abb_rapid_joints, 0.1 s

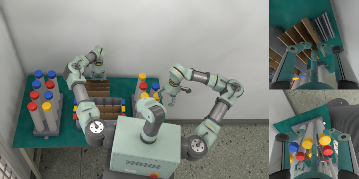R joints 100 34 -86 121 -116 115 87, 403 -121 1080, 0 0 -100, -79 61 0, 58, tips 0 -37 147, 32 18 147, -32 19 147. L joints 90 34 -114 61 -101 83 11, 614 321 896, -1 0 -100, 98 19 -1, 19, tips 0 18 146, 15 -8 146, -14 -9 147. Torso joints 411. Base. Camera -455 118 2264, 60 -3 -80, 11 -99 12
T_ROB_R: MoveAbsJ [100.3,33.9,-86.3,120.6,-116.1,115.1,87.0], vmax, fine, tool0;
T_ROB_R: g_MoveTo 57.7;
T_ROB_R: Set_thumb [0.0,-37.1,146.6];
T_ROB_R: Set_index [31.5,18.4,146.8];
T_ROB_R: Set_middle [-31.9,18.6,146.6];
T_ROB_L: MoveAbsJ [90.4,34.5,-113.6,60.5,-101.4,82.9,10.7], vmax, fine, tool0;
T_ROB_L: g_MoveTo 18.8;
T_ROB_L: Set_thumb [0.0,17.7,146.4];
T_ROB_L: Set_index [15.1,-8.4,146.2];
T_ROB_L: Set_middle [-14.5,-9.3,146.6];
Set_torso [410.7];
Set_base [0.0,0.0,0.0];

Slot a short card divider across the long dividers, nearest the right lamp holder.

T_ROB_R: MoveAbsJ [100.3,33.9,-86.2,120.7,-116.0,115.1,87.0], vmax, fine, tool0;
T_ROB_R: g_MoveTo 58.0;
T_ROB_R: Set_thumb [0.0,-37.0,146.6];
T_ROB_R: Set_index [31.8,18.7,146.9];
T_ROB_R: Set_middle [-31.3,18.7,146.9];
T_ROB_L: MoveAbsJ [90.1,34.0,-113.6,59.1,-101.3,82.8,9.9], vmax, fine, tool0;
T_ROB_L: g_MoveTo 18.5;
T_ROB_L: Set_thumb [0.0,18.2,146.4];
T_ROB_L: Set_index [14.4,-9.3,146.3];
T_ROB_L: Set_middle [-14.6,-9.3,146.6];
